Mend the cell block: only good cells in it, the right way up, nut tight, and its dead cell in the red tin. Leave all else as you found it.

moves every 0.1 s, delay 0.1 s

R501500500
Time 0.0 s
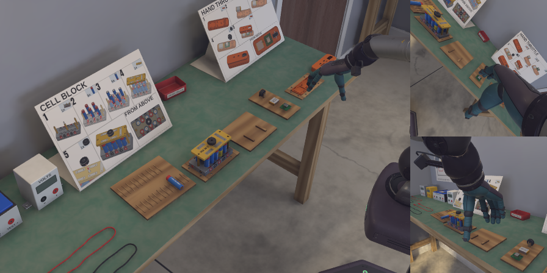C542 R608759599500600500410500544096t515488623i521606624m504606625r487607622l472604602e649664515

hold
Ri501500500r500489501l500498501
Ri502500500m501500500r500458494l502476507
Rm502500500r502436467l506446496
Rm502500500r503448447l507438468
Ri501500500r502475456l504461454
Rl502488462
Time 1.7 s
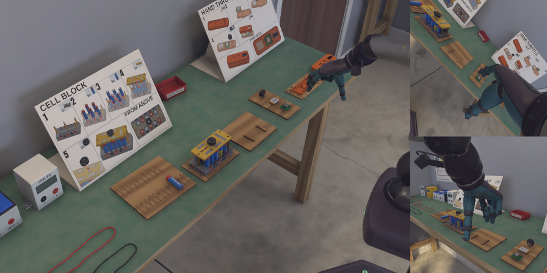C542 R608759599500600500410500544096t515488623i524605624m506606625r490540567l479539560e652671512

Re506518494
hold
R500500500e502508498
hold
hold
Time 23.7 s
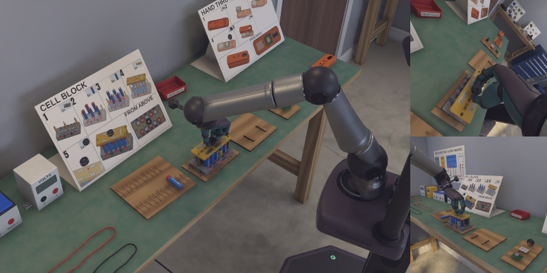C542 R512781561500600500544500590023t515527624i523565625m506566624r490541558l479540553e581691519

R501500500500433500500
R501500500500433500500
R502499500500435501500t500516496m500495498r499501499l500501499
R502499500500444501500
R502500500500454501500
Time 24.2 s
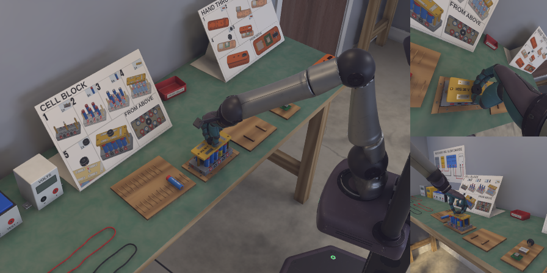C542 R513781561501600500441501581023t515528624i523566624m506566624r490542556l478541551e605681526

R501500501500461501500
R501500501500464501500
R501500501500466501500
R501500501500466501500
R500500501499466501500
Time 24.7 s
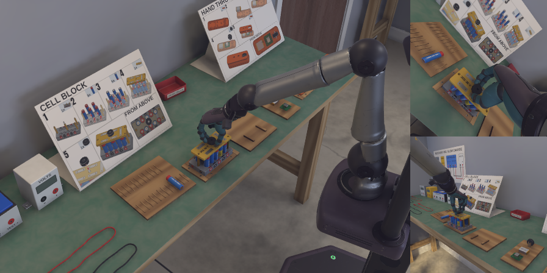C542 R513781560501600501406501534023t515529624i523566625m506567624r490542556l478542551e611680535

R500500501499463500500e507508548
R500500501499458500500
R500500501498454500500
R500499500498447501500
R500499500498440501500
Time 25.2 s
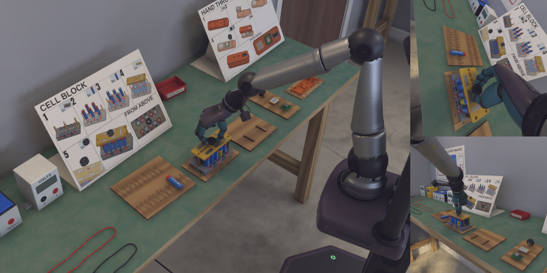C542 R513781561501600502402501482023t515528624i523566624m506566624r490542556l478542551e613683552

R500499500498435500500
R500499500498433500500
R500500500499433500500
R501500500499433500500
R501500500499434499500
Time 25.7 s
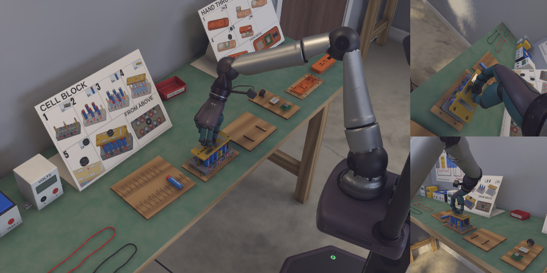C542 R513781561499600501458501409023t515528624i523566624m506566624r490542556l478542551e604700578

R501500500500435498500t500513496i499495499r500501500
R501500500500450498500t500505499i500498500m500498500
Rt500499500i500501500m500501500r500499500
R501500499500507499500t500497500i500503500m500503500r500499500
R502500500500537499500t500496500i500504500m500504500
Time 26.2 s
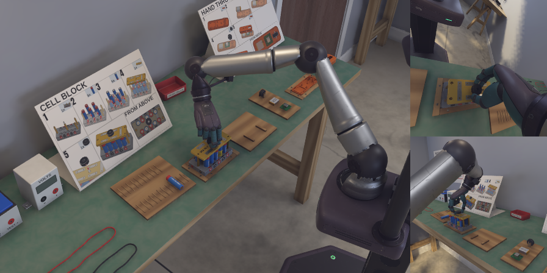C542 R512780561499600500538500407025t515527624i523567625m506567625r490543556l478542551e586714582

R502499500500558500500
R502498500499566500500t500497500i500501500r500500501l500500501
R501499500499569500500i500501500m500501500r500500503l500499503
R501499500499570500500t500498500m500501500r500499504l501497504
R501500500500570500500i500501500r500499507l501498505
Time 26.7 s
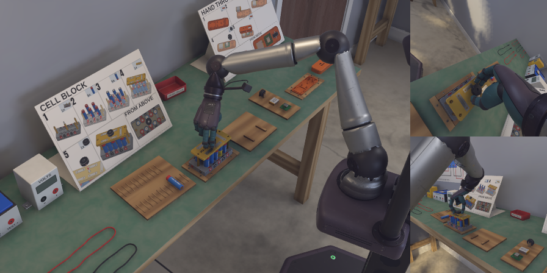C542 R512781560500600501455501411034t515522624i523571625m506571625r490542558l478541553e606698576

R501499500500569501500l501499503
R501500501500563501500i500501500m500501500r500500504
R501499501500555501500r500500502l500500502
R501499501500548501500r500500502
R501498500500543501500
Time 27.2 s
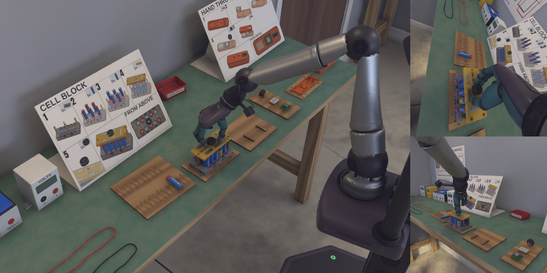C542 R513781561501600500403501477035t515522624i523572625m506572625r490541564l479539557e613684555

R501498499501538501500l501500502
R501497499501535501500
R501497499500533500500
R501498500500534500500
R501499501500536500500
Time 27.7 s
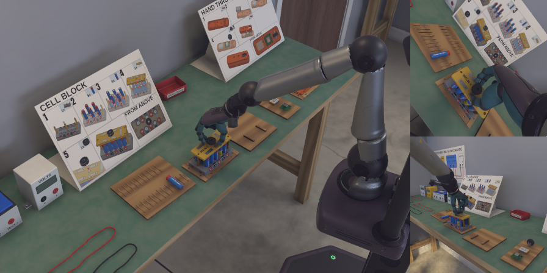C542 R513781560501600500406501534036t515522624i523572625m506572625r490541566l479539559e610680535

R500498501501537500500
R500498501501539501500
R500498501501548500500
R500499501501558500500
R500499501501565499500
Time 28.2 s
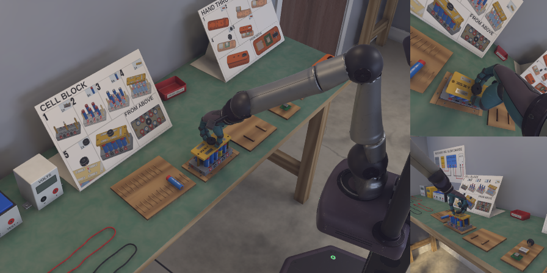C542 R513781561500600499440501580036t515522624i523572625m506572625r490541566l479539560e604681525

R501499500501568499500
R501499500501569499500
R501500499501569499500t500504500i500497500m500496500
R502500499500569499500
R502500499499566499500t500504500i500497500
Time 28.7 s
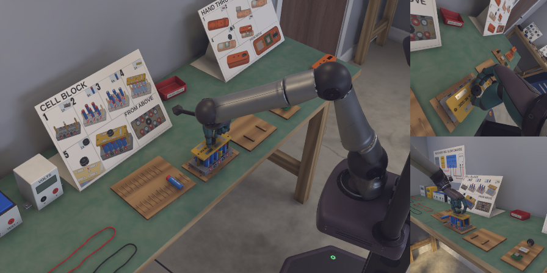C542 R512780561499600501545500589033t515523624i523571625m506571625r490541566l479539560e579693517

R502500499499548499500t500499500i500497500m500496500
Ri500497500m500496500
Ri500497500
R501500500499502500500t501500500i500499500m500501500
Rt501506499m500499500l500500499
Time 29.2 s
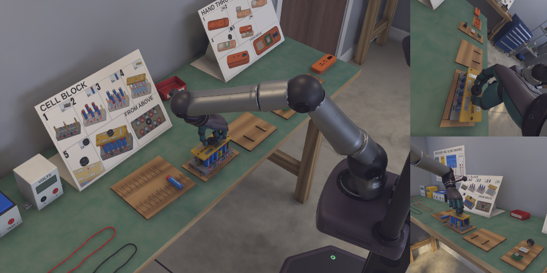C542 R513780561500600500584499555028t515523624i523567625m506565625r490541566l479539560e570699518

Rt501512498i500497499m500496499r500500497l500500498
Rt501517496i499494498m500493497l500500497
R502499500500499500500m500493497r500500497l501500497
R502499500500494500500t501515496i499493499m500492497r500500497
R502499500500487500500r500500497l501501498
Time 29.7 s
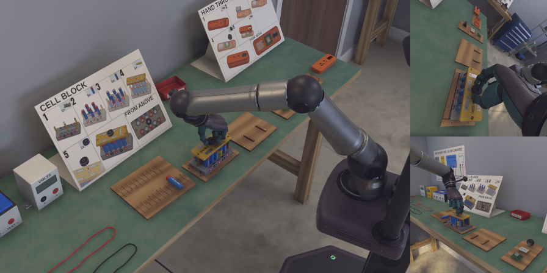C542 R512781561500600500584500554023t515527624i523565624m506565624r490540563l479539557e570700519

R502499501499470500500l500501498e520484499
R502499501499453500500r500500497l500500498
R502499501500440500500l500500498
R501499500500435501500
R501499500500433501500t500516496r500501498l500501498
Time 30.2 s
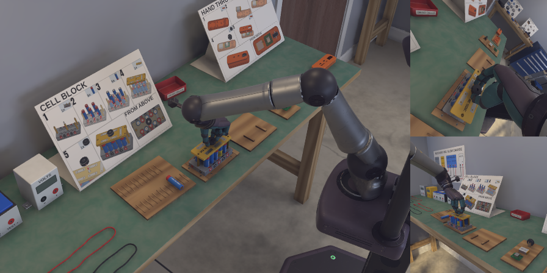C542 R512781561501600499539500592022t516527624i523565625m506564624r490540559l479540553e585689518

R501499500500433501500
R501499500501433500500
R502499500501435500500r500501498l500501499
R502500500500443501500
R502500500500453501500
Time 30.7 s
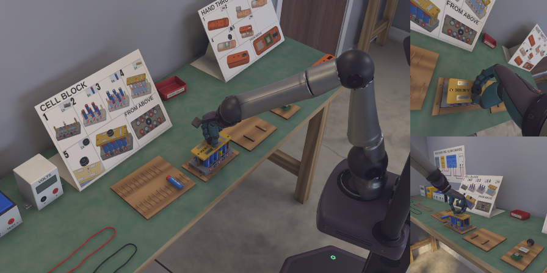C542 R512781561501600500452501588022t516528624i523565625m506564624r490541557l478541552e601682523

R502500501500460501500t499514496r499502499l500501500
R501500501500463501500
R501500501499465501500
R501500501499466500500
R501500501499467500500
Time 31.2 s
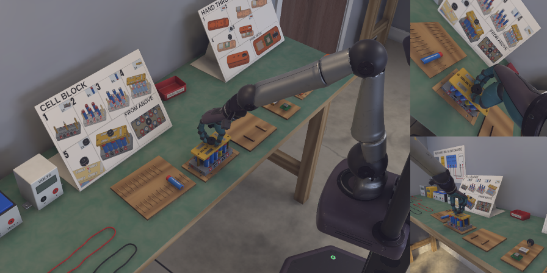C542 R512781560501600501409501541022t516528624i523565625m506565625r490543556l478542551e610680532

R501500501499464500500
R501500501499459500500
R501500500499454501500e503515559
R501499500498448501500
R501499500498442500500
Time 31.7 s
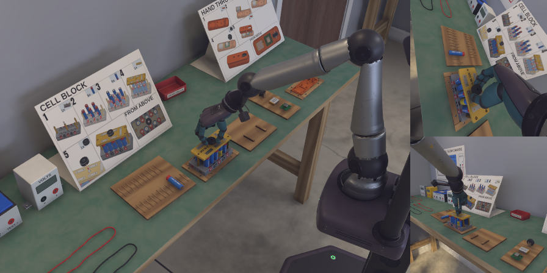C542 R512781561501600502401501484022t516528624i523565625m506565625r489543556l478542551e612683549

R501499500498437500500
R501499500498434500500
R501499501498433500500
R501499501499433499500t498515496m500493498
R501499500499433499500
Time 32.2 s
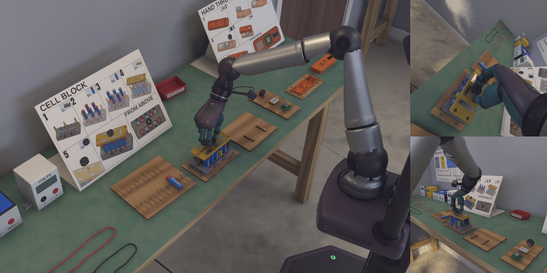C542 R512780561499600501454501411022t516528624i523565625m506565625r489543556l478542551e604698576

R501499500500434499500t498514496
R501500500500447499500t499507498i500497499m500497499
R501500500500467499500t501500500i500501500m500500499
R501500500500500499500t501497500i500502500m500502500
R501500500500532499500t500496500i500504500m500504500
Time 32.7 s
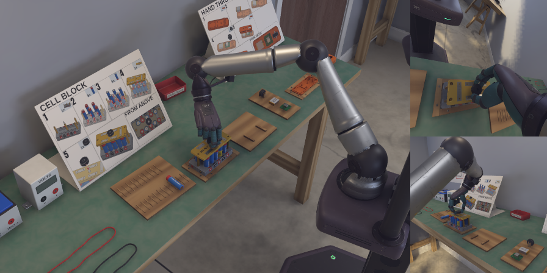C542 R512780561499600500537501407024t516527624i524566625m506566625r489543556l478542551e586712581

R502499500500555499500t499495500i500506500m500506500r500498502l500499502
R502498500499565500500t499496500r500499504l500499503
R502498500499569500500m500503500r500498507l501498506
R501499501499570500500l501499503
R501500500500570500500r500500504l501498504
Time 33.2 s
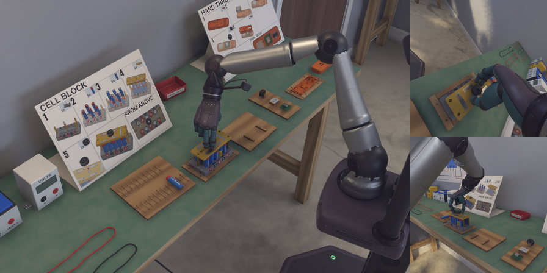C542 R512780561500600501459501409036t515521624i524573625m506572625r490541561l478540555e605697575

R501500500500569501500r500500502l501499503
R501499500500565501500r500500502
R501499501500557501500l500500502
R501499501500551501500r500500501l500500501
R501499500501545501500r500499501
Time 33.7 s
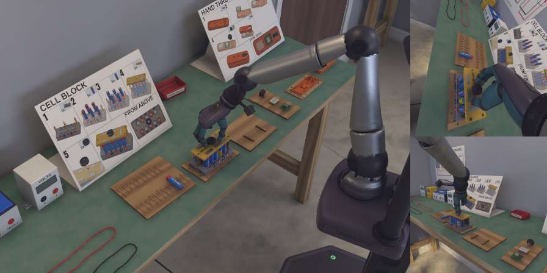C542 R513781561501600500403501474036t515521624i524573625m506572625r490541565l479539559e612684555

R501498499501540501500
R501497499501536501500
R501497500500534501500
R501497500500535501500
R500498500500536500500
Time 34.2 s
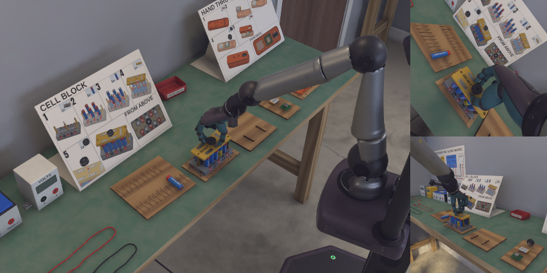C542 R513781561501600500406501534036t515521624i524573625m506572625r490540566l478539559e610680534

R500498500501537500500
R500498501501539500500
R501499501501548500500
R500499501501558500500
R500499501501565500500
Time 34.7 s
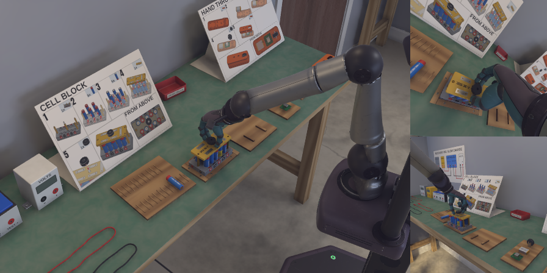C542 R513780560501600499440501580036t515521624i524573625m506572625r490540566l478539559e604681524

R500499501501568500500
R502499500501569499500
R502500499500569499500t500504500i500495500m500496500
R502500499500569499500
R501500499499566499500t500504500i500495500m500496500e450535507
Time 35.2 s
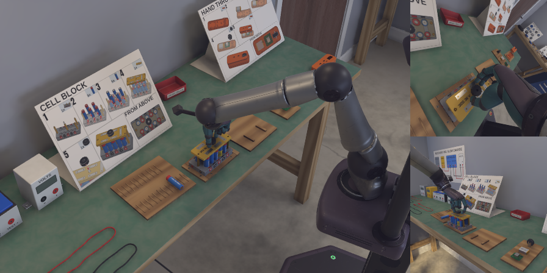C542 R512780561499600500536500593035t515522624i524572625m506571625r490540566l478539559e584690516

R501500499499548499500t500504500i500495500m500496500
R501500500499526499500t500499500i500499500m500499500
Rt500504499i500498499m500498499
R502500500t500510498i499496499m500496499r500500498l501501498
Rt501517496i499492498m500492498r500500497
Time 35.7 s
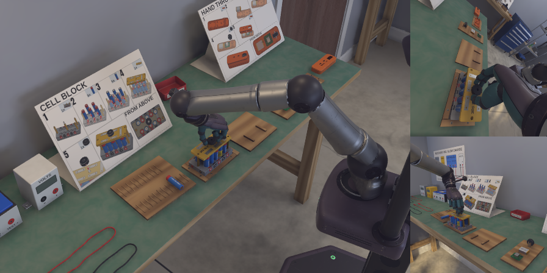C542 R512780561500600500584500554027t515525624i524566625m506567625r490540566l478539559e570699518

Rm500493498l501500497
Rt501516496i499492498m500492497r500500497l501500498
R502500500499497500500r500500497l500500498
R502500500500491500500l500500498
R502499500500479500500r500500497l500500498
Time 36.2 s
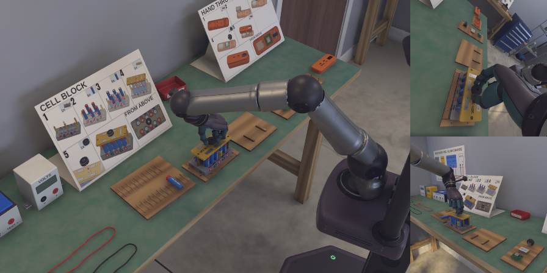C542 R512780561500600500583500555023t516527624i524564625m506565625r490540561l479540556e570699518

R501499500500461500500
R501499501500445500500r500501497l500501498
R502500500500436500500
R502499500500434500500
R502499500500433500500r500501498l500501498
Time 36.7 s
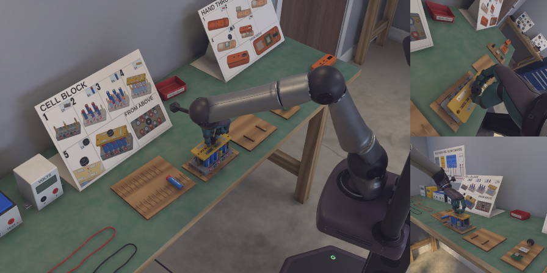C542 R512780561500600499530500596023t516527624i524564625m506565625r490541558l478541553e582691517

R501500500500433500500
R502500500500433501500
R502500500500438501500r500502499
R502500500500448501500
R502500500500457501500
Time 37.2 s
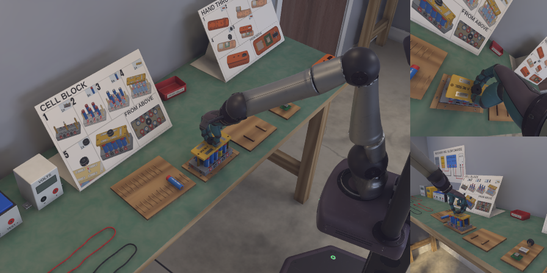C542 R512780561501600500437501578022t516527624i524564625m506565625r490543556l478541551e603681523

R502500500500462501500
R502500501500464501500
R502500501500465501500
R502500501500466500500
R501500501499466500500
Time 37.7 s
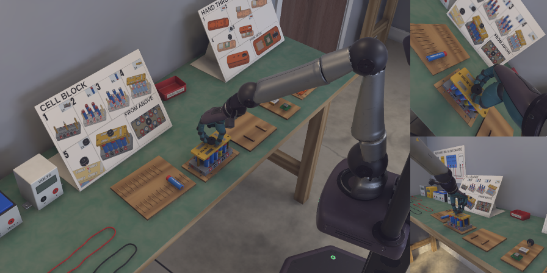C542 R512780560501600501405501531022t516528624i524565625m506565625r490543556l478541551e610680533

R501500501499462500500
R501500501499456500500
R501500501499451501500
R501500501498444501500e495525565
R501499501498439501500
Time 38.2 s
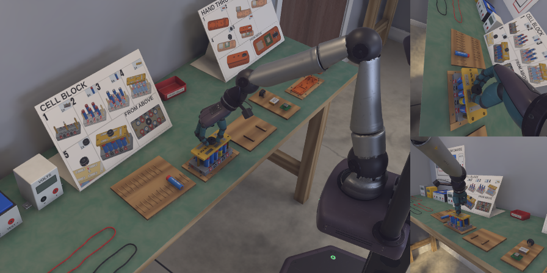C542 R512780560501600502408501461022t516528624i524565625m506565625r490543556l478541551e611685556

R501499501498435500500t499516496
R501499501499433500500
R501500501499433500500
R501500501499433500500
R501500501499433499500
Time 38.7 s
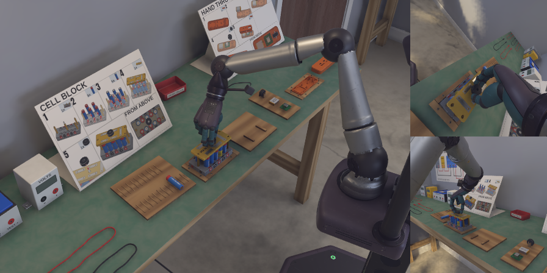C542 R512780561499600501473501404022t515528624i524565625m506565625r490543556l478541551e602698575

R501500501500438499500t500511497i499494499m500495499
R501500500500456499500t500503500i500498500m500498500
R501500500500482499500t500498500i500501500m500501500
R501500500500517499500t500496500i500503500m500503500
R501500501500544499500t499495500i500506500m500506500
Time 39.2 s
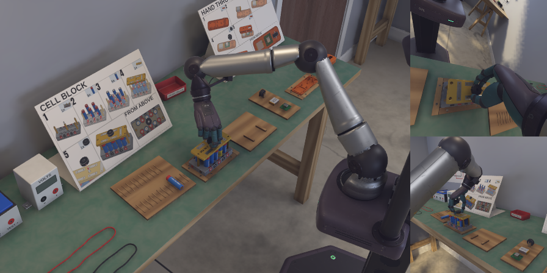C542 R512780560499600501533501405027t516525625i524566625m506567625r490543556l478541551e586711579

R502499501499561500500t499495500i500506500m500506500r500499502l500499501
R502498501499568500500t500497500m500503500r500498506l501498505
R501499500499570500500m500501500r500498504l501499504
R501499500500570500500r500498507l500499503
R501499500500569501500l501498503
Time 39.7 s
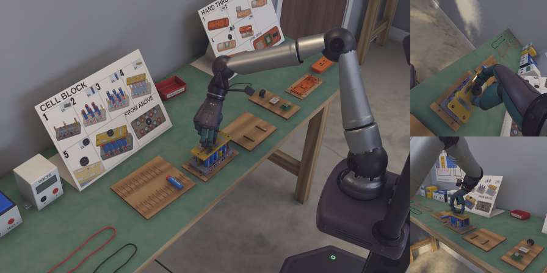C542 R512780560501600501449501414036t515521625i524572625m506572625r490541560l479540555e602698575

R501499501500568501500r500499505l501498503
R501499501500562501500
R501499501500555501500l500500501
R501499500500548501500l500501501
R501498500501542501500
